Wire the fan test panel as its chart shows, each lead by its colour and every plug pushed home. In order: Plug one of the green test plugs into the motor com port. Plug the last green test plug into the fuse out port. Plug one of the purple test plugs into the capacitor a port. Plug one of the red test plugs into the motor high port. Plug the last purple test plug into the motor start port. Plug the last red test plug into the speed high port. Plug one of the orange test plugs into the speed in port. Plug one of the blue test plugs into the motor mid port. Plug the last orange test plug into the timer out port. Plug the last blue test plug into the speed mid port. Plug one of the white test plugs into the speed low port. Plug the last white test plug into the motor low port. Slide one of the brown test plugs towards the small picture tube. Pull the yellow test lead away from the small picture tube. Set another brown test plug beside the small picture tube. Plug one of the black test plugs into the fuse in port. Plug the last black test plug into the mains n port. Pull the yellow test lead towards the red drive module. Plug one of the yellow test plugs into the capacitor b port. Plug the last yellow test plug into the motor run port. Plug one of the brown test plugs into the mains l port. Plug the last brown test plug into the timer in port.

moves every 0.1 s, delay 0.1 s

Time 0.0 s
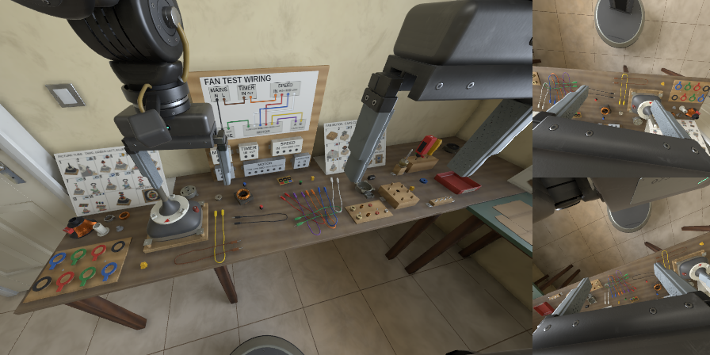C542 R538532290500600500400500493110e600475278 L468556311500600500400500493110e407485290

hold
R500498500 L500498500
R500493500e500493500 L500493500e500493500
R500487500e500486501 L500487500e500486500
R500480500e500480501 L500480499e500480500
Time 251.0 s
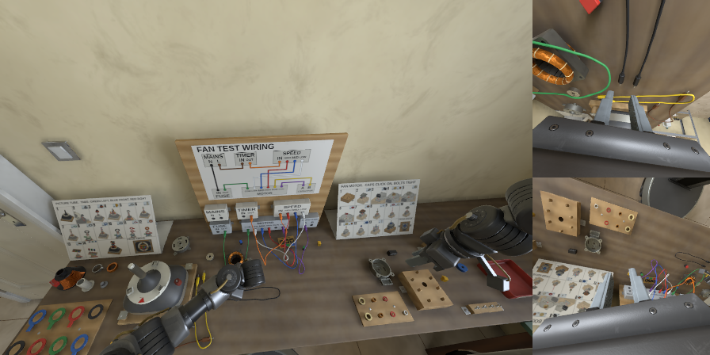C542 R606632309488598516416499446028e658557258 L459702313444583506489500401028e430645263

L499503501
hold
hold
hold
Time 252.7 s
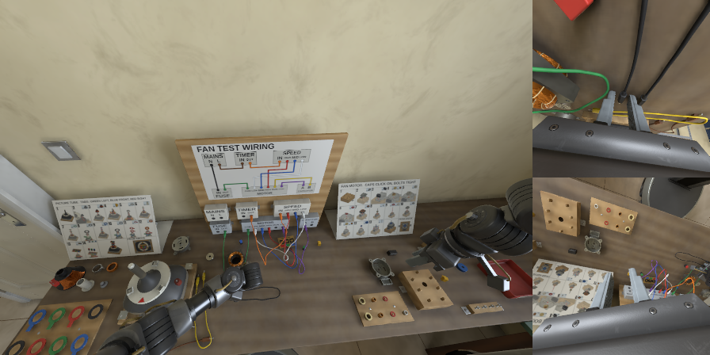C542 R607632310488598516416499446028e658557258 L455715315443582504492500400017e430643268

hold
hold
hold
L498492503500501499500
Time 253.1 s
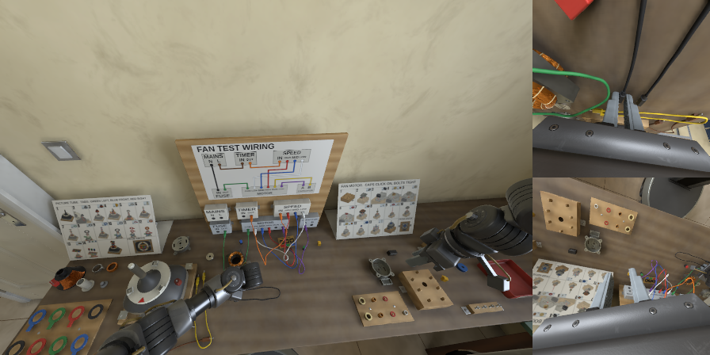C542 R607632310488598516416499446028e658557258 L455715315443582504492500400011e430643268

L497484507500503497500
L498472509501507493500
L501464509503512489500
L504459506504518486500
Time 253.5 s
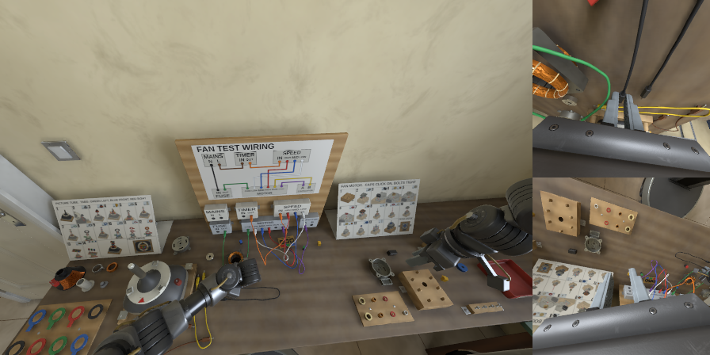C542 R606632309488598516416499446028e658557258 L455709317447585507488501401011e426644266

L506460503506521485500e472503474
L508461501507523486500
L508462500509524487500
L506463498511525490500
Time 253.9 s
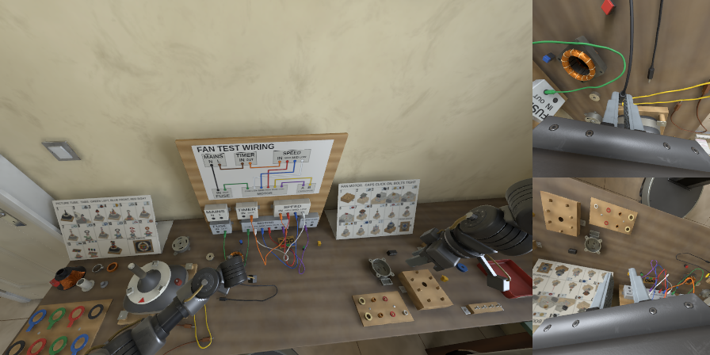C542 R607632310488598516416499446028e658557258 L457693319470592525462513408011e416646256

L504464498512526492500
L500465499513527496500
L495466501514527500500
L486468504514526506500
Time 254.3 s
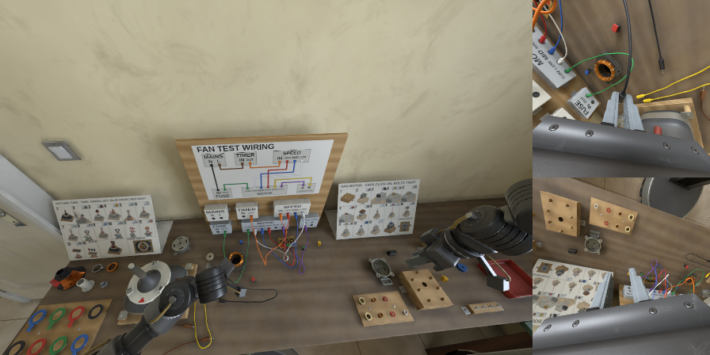C542 R606632310488598516416499446028e658557258 L459678318493588547435532431011e403644247

L479471507513525511500e446464535
L469476512511523517500
L461483518509520521500
L456490527505517522500
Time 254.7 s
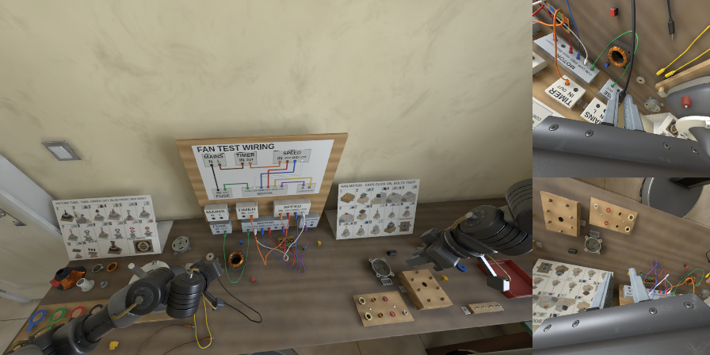C542 R607632309488598516416499446028e658557258 L451666321501577563412531465011e383630259

L455496536501514521500
L459506544496511516500
L467512550493508510500
L480522552492506505500
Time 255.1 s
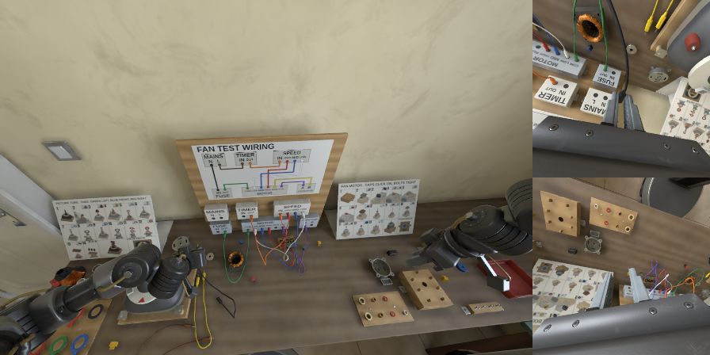C542 R607632310488598516416499446028e658557258 L434663335494575566401505485011e372617270

L495529551492505502500
L509535545494503500500
L518538538495502499500
L521535527
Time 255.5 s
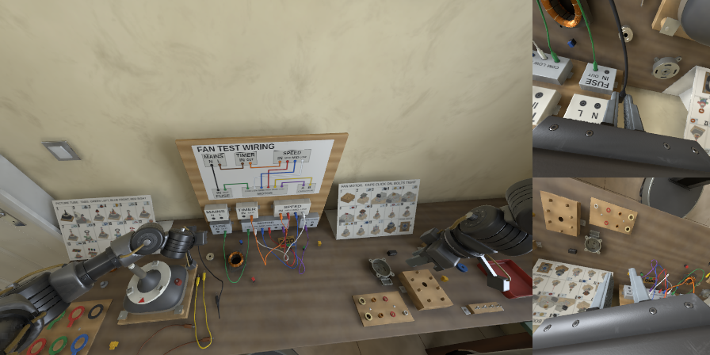C542 R607632309488598516416499446028e658557258 L430675355495581558400499492011e377614279

L520529519499500499500
L516521511
L512514506
L508508503
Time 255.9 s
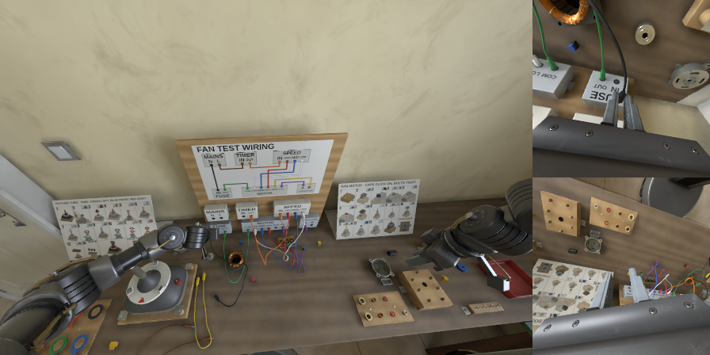C542 R607632309488598516416499446028e658557258 L437687364496583555400500493011e386618285

L504504501
hold
hold
hold
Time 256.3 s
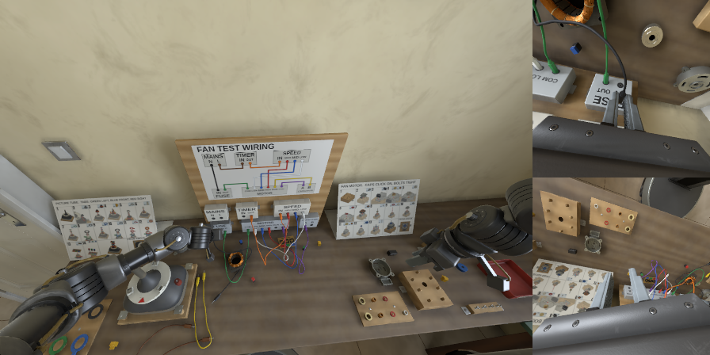C542 R607632310488598516416499446028e658557258 L439689365496583556400500493011e389619286

L500503500
L500507500
L501513501e503500503
L501518501
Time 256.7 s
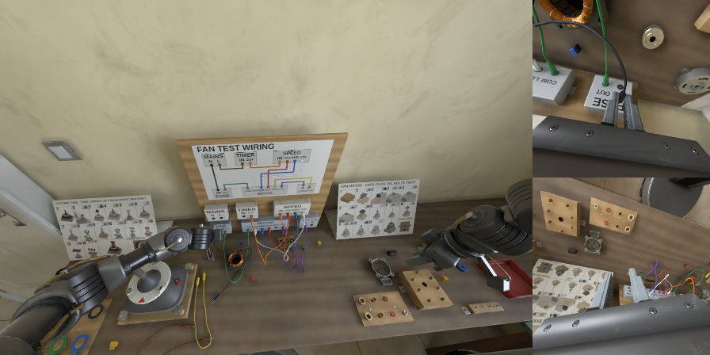C542 R607632310488598516416499446028e658557258 L440690365496583556400500493011e389619286

L501521502
L501522502
L501519503
L500515503
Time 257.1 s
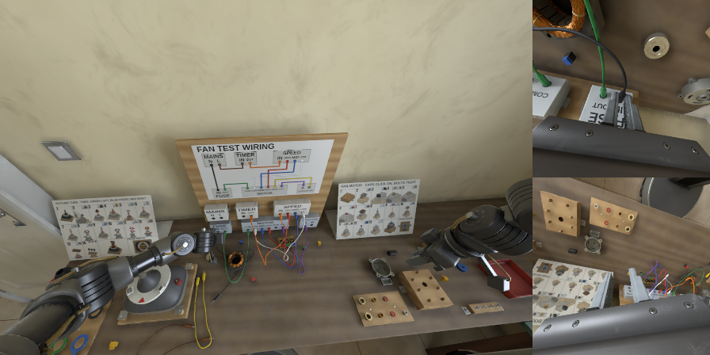C542 R607632310488598516416499446028e658557258 L440699366496583556400500493011e392621287

L500510503
L500505504
L500501506
L499500508
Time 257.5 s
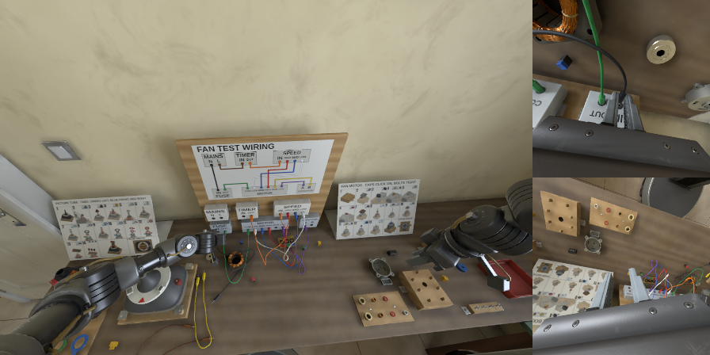C542 R607632310488598516416499446028e658557258 L440703367496583556400500493011e395622288

L499500510
L498500512
L498498517
L498498523
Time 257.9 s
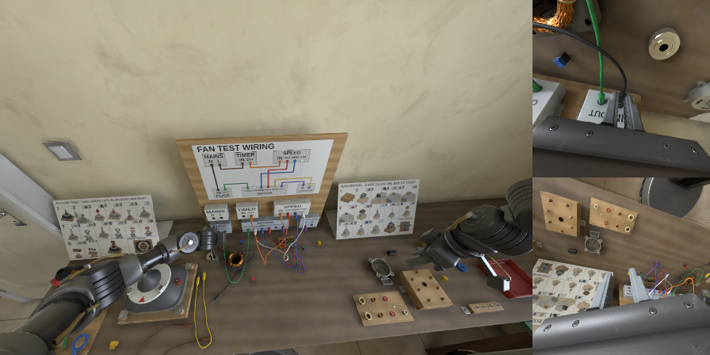C542 R606632310488598516416499446028e658557259 L440704370496584554400500493011e397622290

R500501503 L498498524
L498498524
hold
L499497518
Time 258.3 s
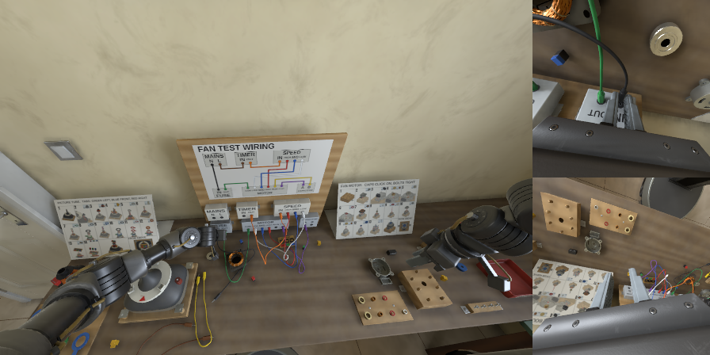C542 R607632310488598516416499446028e658557259 L440704373496585552400499494011e399621292

hold
hold
hold
R499501504 L499496514
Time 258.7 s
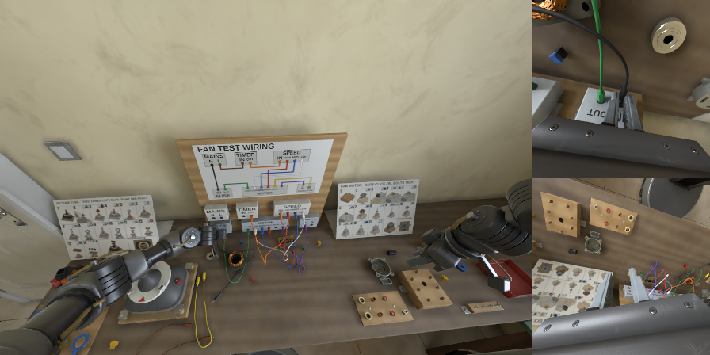C542 R607632310488598516416499446028e658557259 L440704373496585553400499493010e400621293

hold
L499496513
L499497508501499499500e500495504
L500497502498499499500e499495504
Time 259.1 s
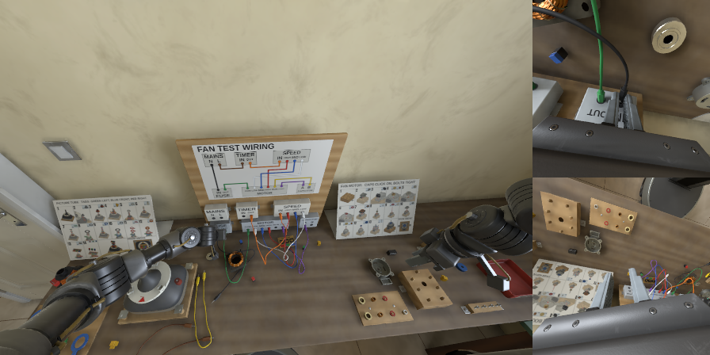C542 R606632310488598516416499446028e658557259 L440704373496585553400499493010e399621292

L500497499496500499500
L501498496495500500500
L501498492
L501496490
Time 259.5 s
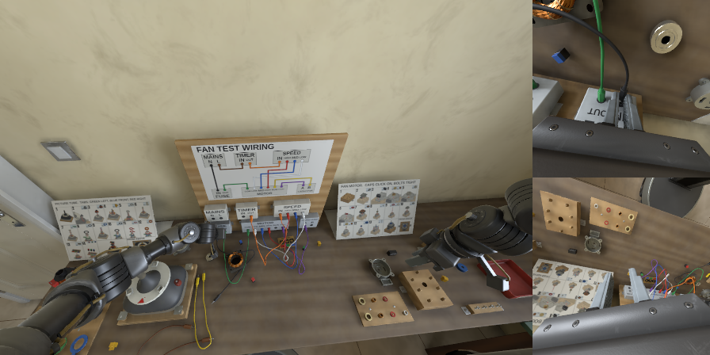C542 R606632309488598516416499446028e658557258 L440703371497588547400500493010e399620292

L500489490
L500482493
R500500500 L499476497
L500476499
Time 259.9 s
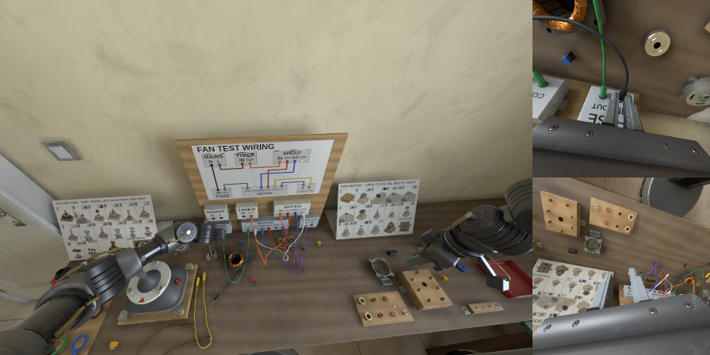C542 R606632310488598516416499446028e658557258 L440698368496588547400500493010e396620291

L500483500
L500493500
hold
hold
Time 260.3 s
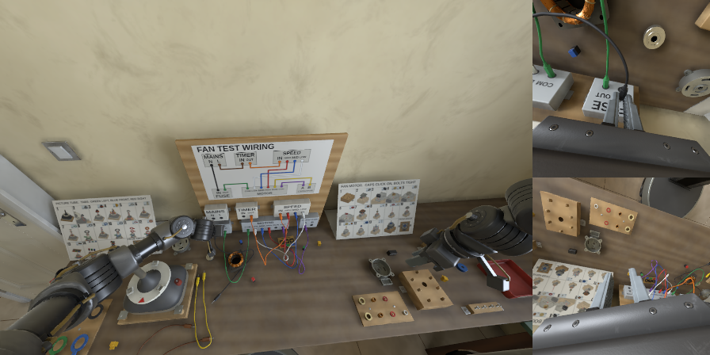C542 R607632310488598516416499446028e658557258 L440692368496588547400500493010e394619291

hold
L500504500
L500508501500499499500
L500514501
L499518502
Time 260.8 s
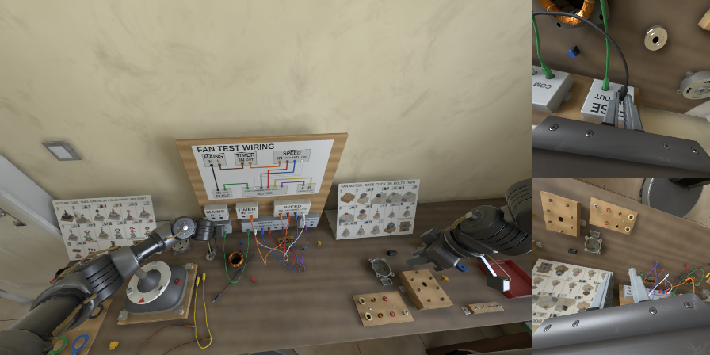C542 R607632310488598516416499446028e658557258 L440695368497588547400500492010e395619291

L499520503
L499518505
L499512505
L499506505
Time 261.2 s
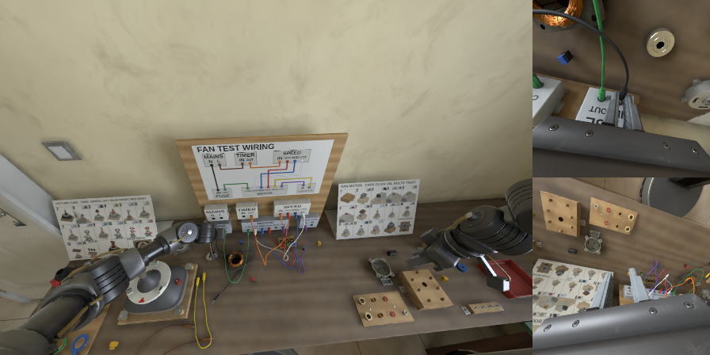C542 R607632310488598516416499446028e658557258 L440702370497588547400501492010e398621291

L500501504
hold
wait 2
L499500501
L499500502
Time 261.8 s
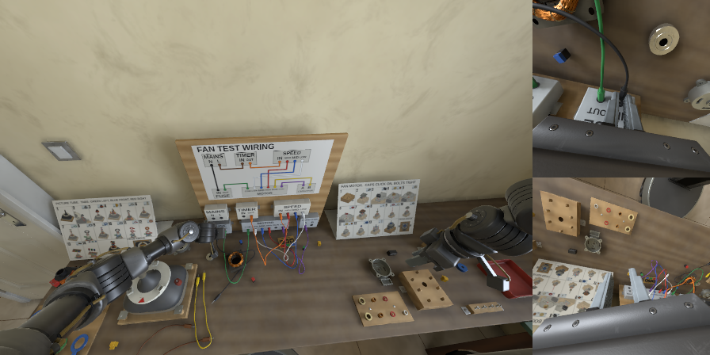C542 R607632310488598516416499446028e658557258 L440703371497588547400501492010e400621292

L499500504
L500500505
L499500506e503496506
L499500506
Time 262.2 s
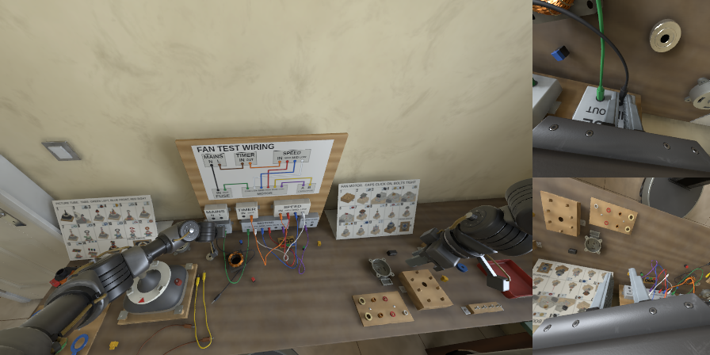C542 R607632310488598516416499446028e658557258 L439703372497588547400501492010e400620293

L500500506
hold
hold
hold
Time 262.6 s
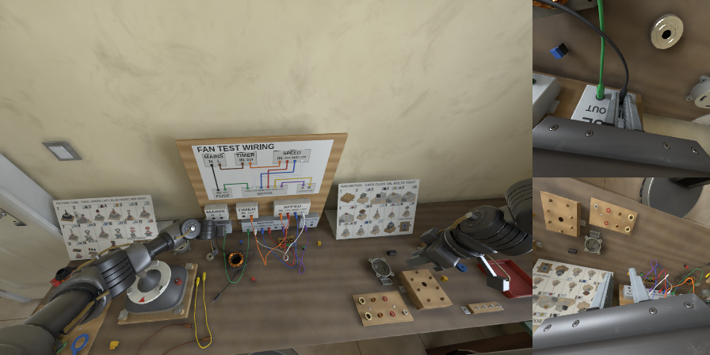C542 R607632310488598516416499446028e658557259 L439703374497589546400500492010e401619295

L499500502501500500509
L499500501
L500500500
L500500500500500500509
L500501500500500500509
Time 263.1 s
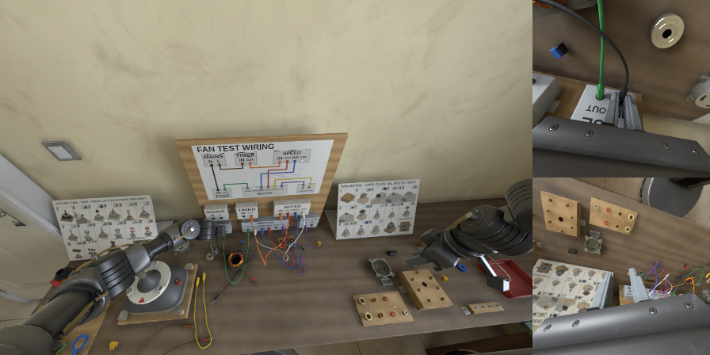C542 R607632310488598516416499446028e658557258 L439703373497588547400500492010e401620294

L500502500500500500509
L500503498500500500509
L500503496500500500509
L500504494500500500509
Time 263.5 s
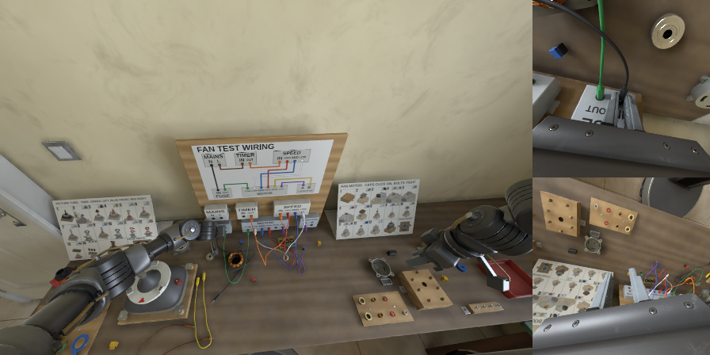C542 R607632310488598516416499446028e658557258 L439704373496588547400500492011e401620294

L500504493499500500509
L500504492
L500503492
hold
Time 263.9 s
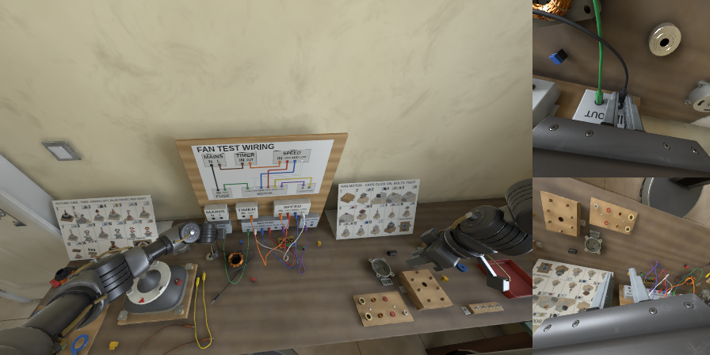C542 R607632310488598516416499446028e658557258 L439705371496588547400500492011e400621293

hold
hold
L501500500500500500490
hold
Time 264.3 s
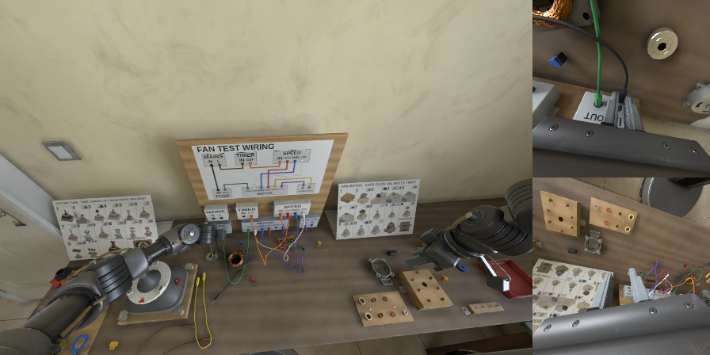C542 R607632309488598516416499446028e658557258 L439705370496588547400500492011e400621292

hold
hold
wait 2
L499498500498500499500
L499497499496500499500
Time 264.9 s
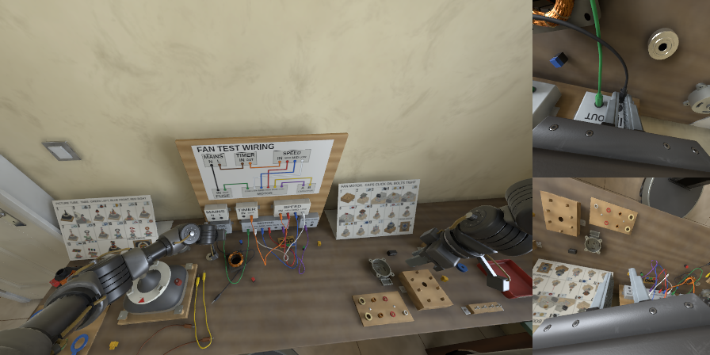C542 R607632310488598516416499446028e658557258 L439705370496588547400500492010e400621292

L499497500496500500500
L500499501496501500500
L500499504
L500499506
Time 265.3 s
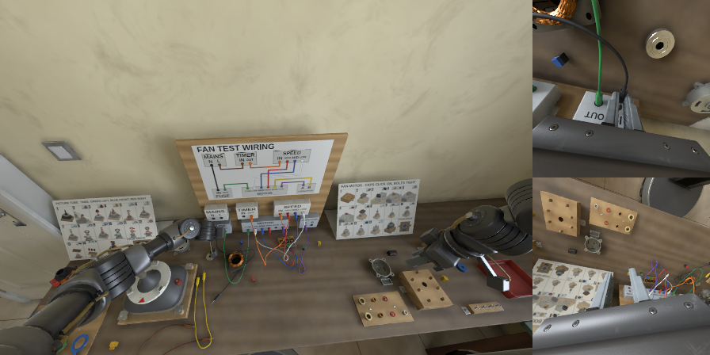C542 R607632310488598516416499446028e658557258 L439704371497591542400501493010e401620294

L500499506499500500500
L499499506
L499500505
L499500505
